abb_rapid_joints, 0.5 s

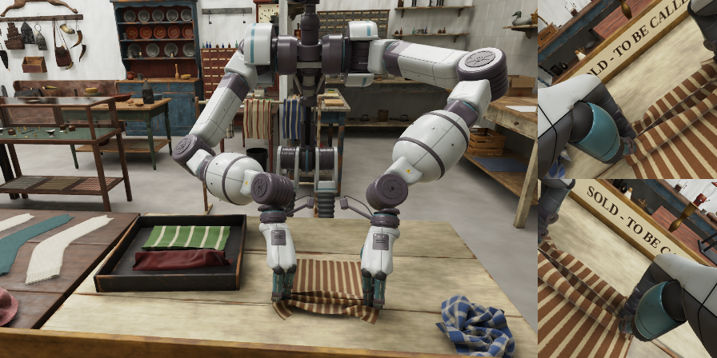R joints 58 25 -56 86 24 -67 43, 788 -43 831, 0 0 -100, 99 14 0, 0, tips 19 47 154, 25 65 155, 5 63 154. L joints 101 36 -122 88 42 -38 78, 794 161 835, 0 1 -100, -99 13 0, 0, tips 19 -46 154, 26 -64 155, 6 -64 155. Torso joints 534. Base. Camera 1499 11 1402, -93 -11 -36, -11 99 -2
T_ROB_R: MoveAbsJ [58.1,24.6,-56.1,86.3,23.8,-67.0,42.6], vmax, fine, tool0;
T_ROB_R: g_MoveTo 0.0;
T_ROB_R: Set_thumb [18.9,46.7,153.9];
T_ROB_R: Set_index [25.3,64.6,155.1];
T_ROB_R: Set_middle [5.0,63.1,154.0];
T_ROB_L: MoveAbsJ [101.0,36.2,-121.6,88.2,42.4,-37.9,77.9], vmax, fine, tool0;
T_ROB_L: g_MoveTo 0.0;
T_ROB_L: Set_thumb [19.2,-45.9,153.7];
T_ROB_L: Set_index [26.4,-63.6,155.0];
T_ROB_L: Set_middle [6.2,-63.6,154.6];
Set_torso [534.0];
Set_base [0.0,0.0,0.0];

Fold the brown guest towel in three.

T_ROB_R: MoveAbsJ [58.5,24.1,-56.0,85.1,23.8,-66.4,42.1], vmax, fine, tool0;
T_ROB_R: Set_thumb [23.8,74.6,143.4];
T_ROB_R: Set_index [28.4,44.9,147.3];
T_ROB_R: Set_middle [6.1,57.1,150.6];
T_ROB_L: MoveAbsJ [100.8,35.7,-121.4,87.0,43.0,-37.4,77.1], vmax, fine, tool0;
T_ROB_L: Set_thumb [24.3,-72.3,144.2];
T_ROB_L: Set_index [28.3,-44.7,147.2];
T_ROB_L: Set_middle [6.7,-56.8,151.0];
Set_base [-0.1,-0.1,0.0];
